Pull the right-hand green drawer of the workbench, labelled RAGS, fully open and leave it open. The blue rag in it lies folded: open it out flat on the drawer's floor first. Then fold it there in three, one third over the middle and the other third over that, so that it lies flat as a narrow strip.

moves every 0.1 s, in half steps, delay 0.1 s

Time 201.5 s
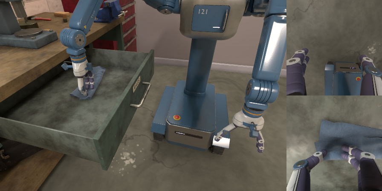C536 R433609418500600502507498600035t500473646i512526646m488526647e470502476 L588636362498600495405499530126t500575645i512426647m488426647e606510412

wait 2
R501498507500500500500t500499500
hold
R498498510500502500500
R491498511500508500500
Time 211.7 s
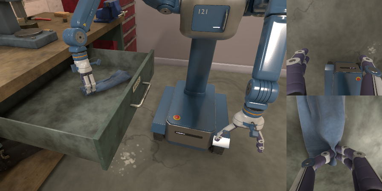C536 R435609418508599485561484423000t500493643i512507645m488508645e465501486 L588636362498600495405499530126t500575645i512426647m488426647e606510412

R502492505515502511500t500507497i500495498m500493497
R503486503526502521500t500506498i500495499m500494498
R503486503522502519500t500505498i500496499m500495498
R502492505
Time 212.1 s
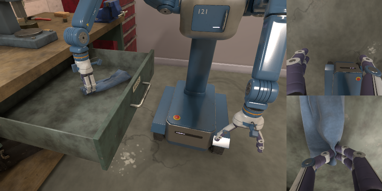C536 R435607418498600497561499421000t500492644i512507645m488508645e470498479 L588636362498600496405499530126t500575645i512426647m488426647e606510412

Rt500503499i500498499m500496499
Rt500502499m500497499
R499496506500500500500t500501500i500499500m500498500
hold
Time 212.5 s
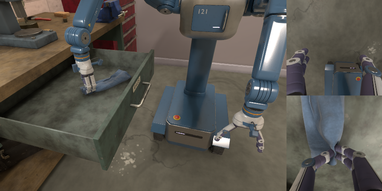C536 R435607418497600498561500421000t500492644i512507645m488508646e470498479 L588636362498600495405499530126t500575645i512426647m488426647e606510412

Rt500505498i500497499m500495498
R501498507t500506498i500496499m500494498
hold
hold
Rt500506497i500495498
Rt500507497
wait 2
R497484512m500494497
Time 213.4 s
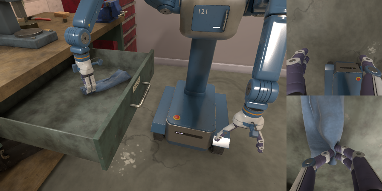C536 R435607418497600498561500421000t500492644i512507646m488507646e470498478 L588636362498600495405499530126t500575645i512426647m488426647e606510412

R495474515
R493468519
R494470517
R496480514
